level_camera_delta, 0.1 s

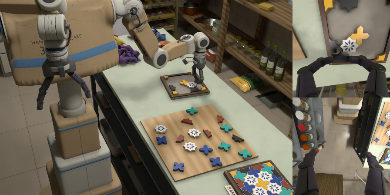R -247 604 843, 0 100 0, 91 0 41, 126, tips 0 -74 146, 0 74 147. L 270 980 1539, 0 100 -1, -22 1 97, 35, tips 0 26 130, 0 -25 131. Base. Camera 1843, 0 58 82, 100 0 0

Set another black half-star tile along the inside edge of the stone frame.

R500500500 L503501551501499500485t500493497i500510496 B500500500
